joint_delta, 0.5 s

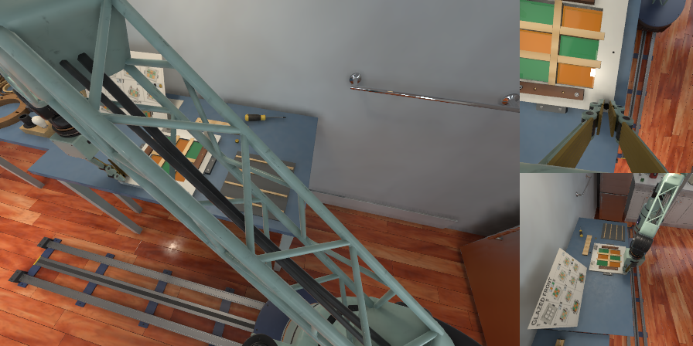R joints -68 53 81 0 46 159, 366 852 913, 0 0 -100, -100 1 0, 12. Torso joints 164. Base. Camera 49 227 1582, 55 14 -82, 24 -97 0

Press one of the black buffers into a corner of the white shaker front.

R500507501500492496488 B500500500
